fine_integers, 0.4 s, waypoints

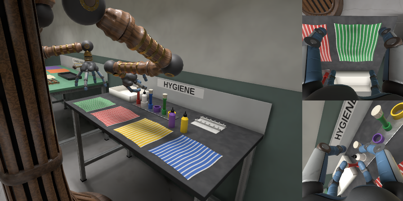R 638 113 202, 86 -4 -51, -48 30 -83, 62, tips 0 -41 179, 40 0 179, 0 41 179, -40 0 179. L 420 451 169, 0 0 -100, -71 71 0, 195, tips 0 110 179, 110 0 179, 0 -110 179, -110 0 179. Base. Camera -211 -835 529, 67 67 -33, 71 -70 2
63816,11258,20233,-12879,17988,-7799,6239,0,-4090,17883,4049,23,17876,29,4109,17938,-4040,-48,17922,42028,45099,16869,11977,-29031,21,19540,0,10971,17885,10983,0,17879,-1,-10982,17880,-10981,0,17880,0,0,0

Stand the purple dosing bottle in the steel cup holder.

63026,2959,21488,-9557,21582,-4593,6257,0,-4101,17882,4062,22,17871,29,4121,17933,-4051,-48,17917,42043,45091,16867,11979,-29033,-9,19540,0,10971,17885,10982,-1,17879,-2,-10982,17880,-10984,0,17879,-12,-7,0
